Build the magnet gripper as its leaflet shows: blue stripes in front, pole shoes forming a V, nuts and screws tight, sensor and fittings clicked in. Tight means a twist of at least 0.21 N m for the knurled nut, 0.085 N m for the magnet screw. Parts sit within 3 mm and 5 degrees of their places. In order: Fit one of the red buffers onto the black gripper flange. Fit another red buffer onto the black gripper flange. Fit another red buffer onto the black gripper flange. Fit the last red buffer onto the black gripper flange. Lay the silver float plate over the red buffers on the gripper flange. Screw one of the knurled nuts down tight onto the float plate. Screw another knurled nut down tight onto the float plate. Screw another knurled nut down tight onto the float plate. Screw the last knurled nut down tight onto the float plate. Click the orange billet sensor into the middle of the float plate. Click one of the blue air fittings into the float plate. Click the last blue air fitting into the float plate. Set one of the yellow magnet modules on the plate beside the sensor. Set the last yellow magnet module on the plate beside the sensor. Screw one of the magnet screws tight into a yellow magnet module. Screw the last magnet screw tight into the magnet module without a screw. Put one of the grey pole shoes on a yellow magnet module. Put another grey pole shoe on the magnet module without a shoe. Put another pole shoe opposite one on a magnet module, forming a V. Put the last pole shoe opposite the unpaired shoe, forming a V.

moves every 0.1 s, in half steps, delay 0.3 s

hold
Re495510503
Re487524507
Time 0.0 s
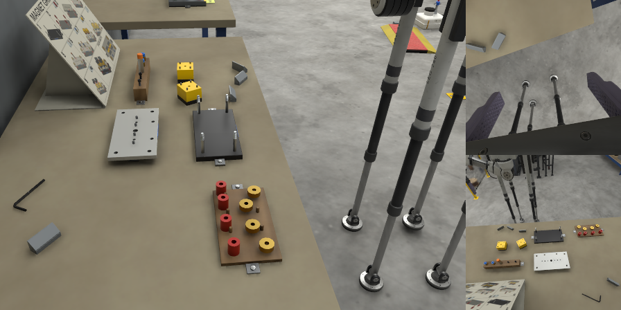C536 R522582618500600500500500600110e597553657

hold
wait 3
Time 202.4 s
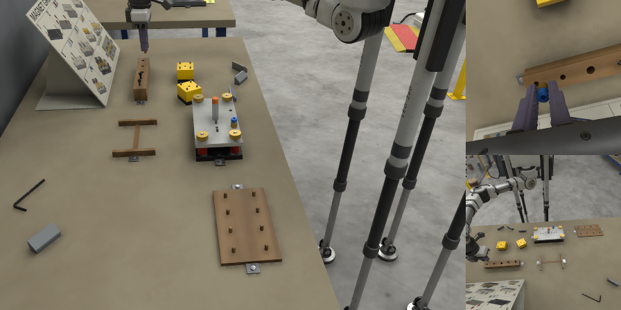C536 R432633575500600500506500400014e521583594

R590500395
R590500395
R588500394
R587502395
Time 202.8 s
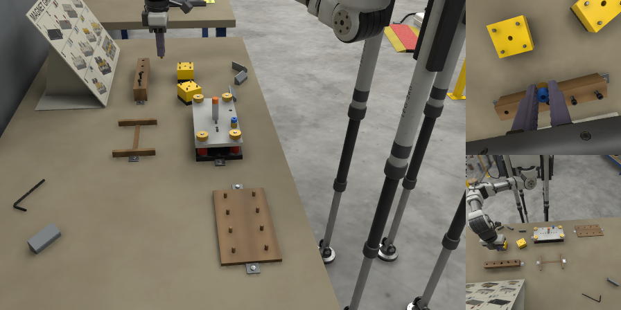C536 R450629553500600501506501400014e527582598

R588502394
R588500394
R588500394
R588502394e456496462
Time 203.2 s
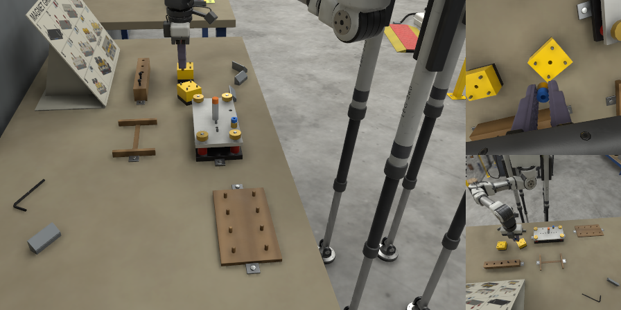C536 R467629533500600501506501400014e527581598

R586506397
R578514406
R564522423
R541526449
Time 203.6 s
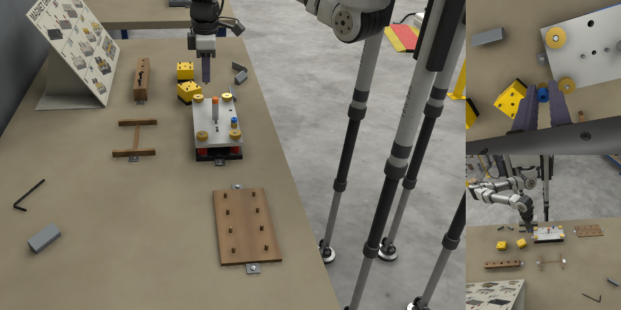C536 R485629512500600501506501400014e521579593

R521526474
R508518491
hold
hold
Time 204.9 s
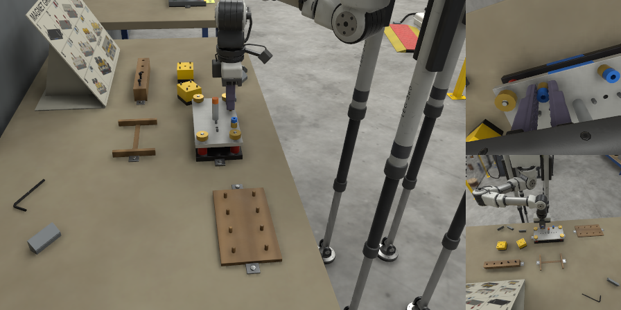C536 R498639495500600500506500400014e511581584

R500514500
R500518500
R500522500
R500524500
hold
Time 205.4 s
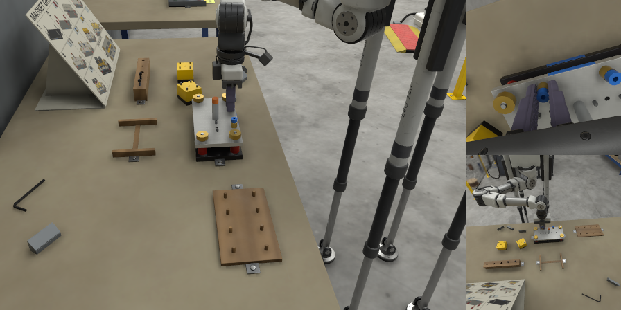C536 R498640495500600500506500400014e511582584

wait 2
R499510502
R499504502
R500500500
R500496500
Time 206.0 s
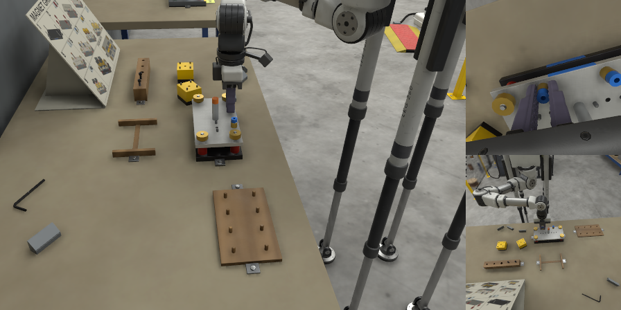C536 R498640495500600500506500400014e511582584

hold
hold
R499496502500500500511
hold
hold
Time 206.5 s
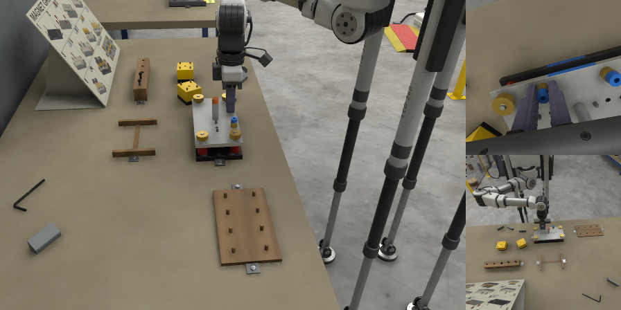C536 R498640495500600500506500400014e511582584

hold
R500498500
hold
hold
hold
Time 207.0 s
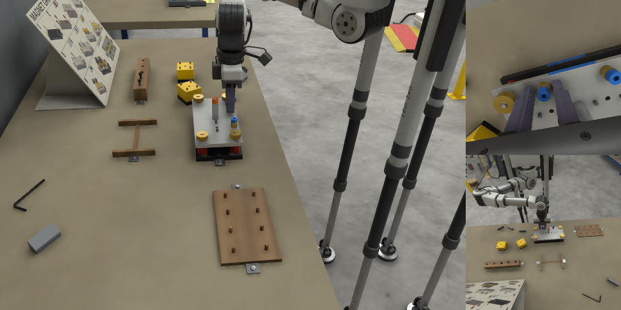C536 R498640495500600500506500400025e511581584

R500482500
R499464502500498500538
R492456509500490500500
R485464519500478500500
R474474533500452500500e518510522
R464482545501426498500e521520528
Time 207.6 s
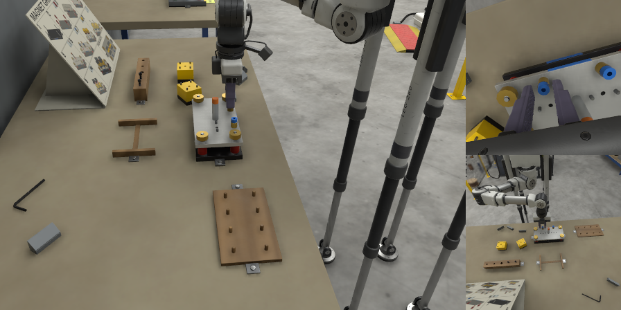C536 R498636495500600500506500400025e512580584

R457490553500410500500e526528531
R455494556500404500500e526528529
R455496556500402500500e526526529
R455498556500400500500e530494527
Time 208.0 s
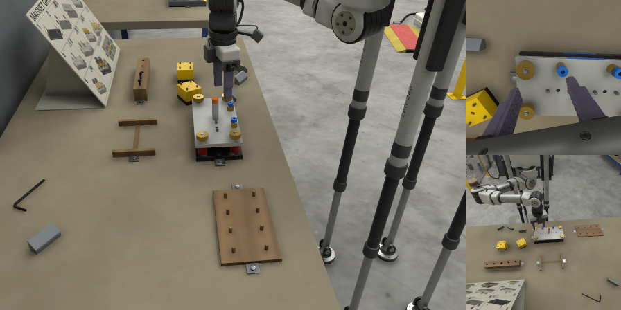C536 R492630502500600500543500410064e515580588

R453502558500402500500e530486524
R453502558500402503500
R455504556499400502500
R455506556500402500500
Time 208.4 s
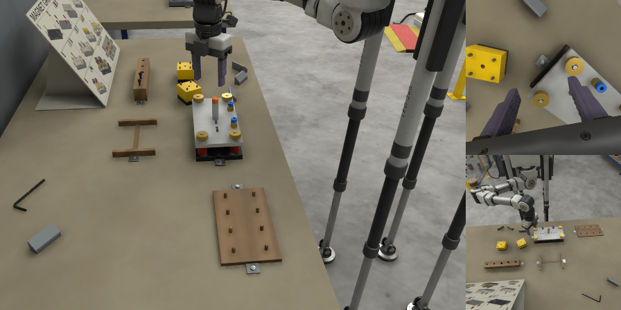C536 R484630514501600500590499457063e520584593

R457510553500408500500
R461516548502418501500
R471524536502444501500
R481526523502470501500
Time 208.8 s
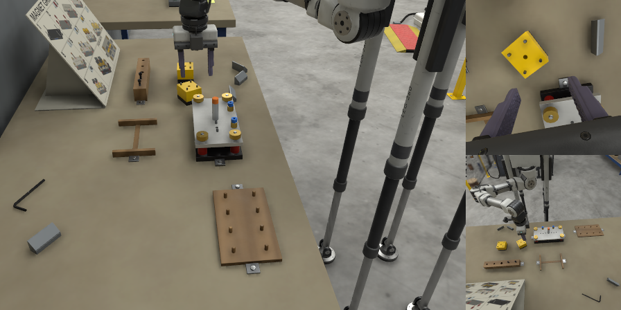C536 R474630525501600500597499523063e525586597

R492516509500488500500
R497506503
hold
hold
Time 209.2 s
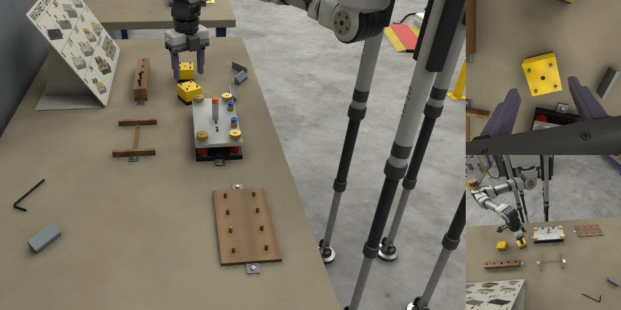C536 R469635532500600501584499554063e527589599

hold
R500514500
R500528500
R501540498
R500540500
R500538500
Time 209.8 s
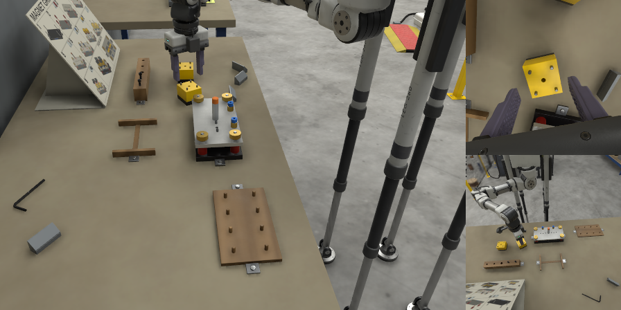C536 R469635532500600500583499555063e527590599

R500532500
R501518498
hold
R500500500
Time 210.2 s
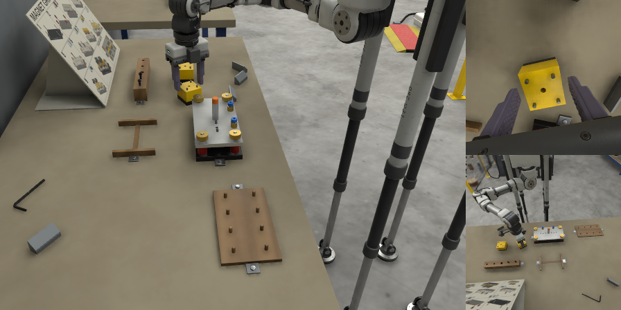C536 R469644532501600500584499555063e528594599

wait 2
R500500500500500500460
R500500500500500500460
R500500500500500500460
hold
R500500500500500500460
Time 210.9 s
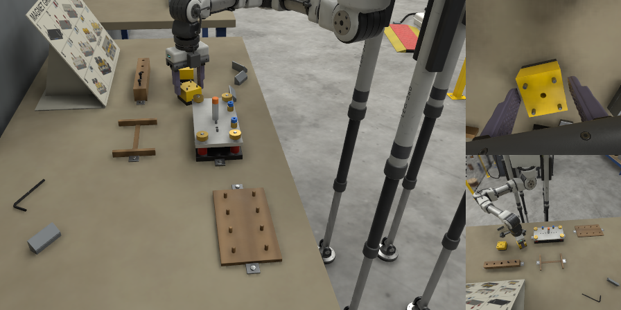C536 R469646532500600500584499555063e528595599

R500500500500500500490
R500500500500500500490
R500500500500500500490
hold
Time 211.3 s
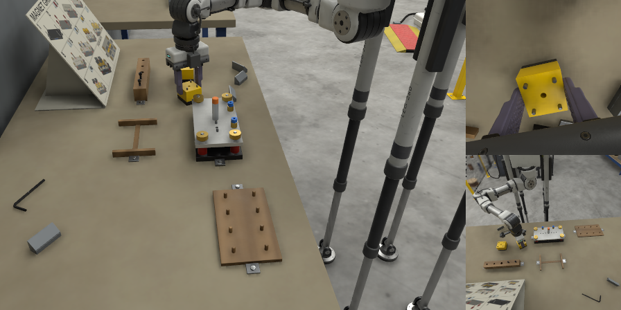C536 R469646532500600500584499555050e528595599

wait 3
R500478500
R501454498500502500500
R503430490499508502500
R508418481500512500500e489446491
R511422470500514500500e489430488
R512430463500514500500e485434483
R518440453500514500500e481450479
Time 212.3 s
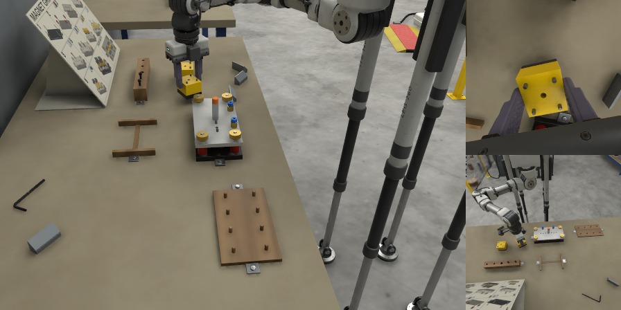C536 R470639531500600500585500553050e527591599

R522444441500516500500
R527452429500518500500
R531456417500520500500
R535464410500520500500
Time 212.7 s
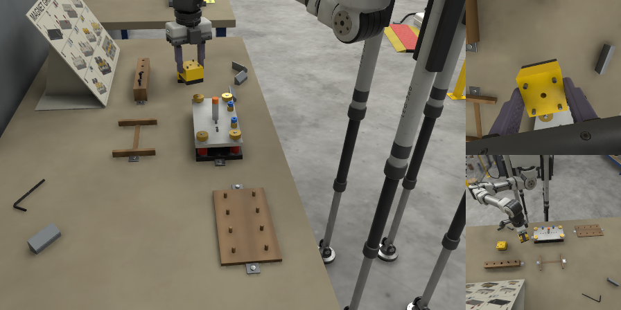C536 R472627525500600500589500546050e524579596

R538470402500520500500
R540478393500522500500
R542484387500524500500
R543490386500524500500
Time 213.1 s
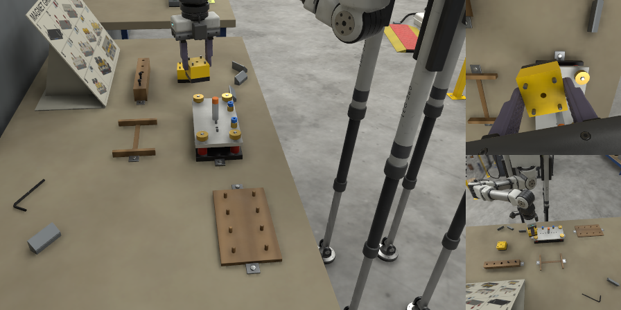C536 R478618508501600500595499532050e517572588

R539494395500520500500
R530500421499512502500
R519506451499506502500
R509504479
